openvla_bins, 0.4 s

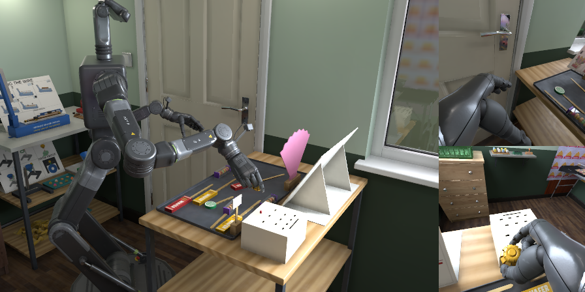R 137 139 1427, 44 75 49, 37 35 -86, 24, tips 14 19 124, 15 72 125, 6 45 64, -10 42 57, -22 41 52. L -132 -72 2045, 52 83 -19, -74 32 -60, 96, tips 15 12 123, 21 -106 124, 4 -106 125, -13 -107 122, -28 -104 102. Base. Camera 789, 2 -94 -35

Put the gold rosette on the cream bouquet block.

130 160 81 129 152 135 23 129 128 128 128 128 128 128 128 128 128 128 128 128 128 128 128 128 128 128 128 128 255 128 128 128 128 128 128 128 128 128 128 128 128 128 128 128 128 128 128
